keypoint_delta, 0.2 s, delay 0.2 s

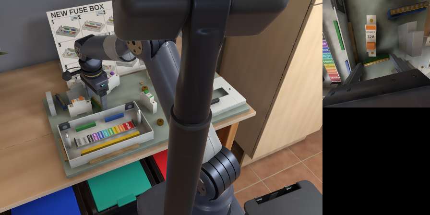R -213 754 808, 0 100 0, -65 0 76, 85. Camera 806, 2 70 72, 100 -3 0

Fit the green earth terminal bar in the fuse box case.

R500516500500500501500500501
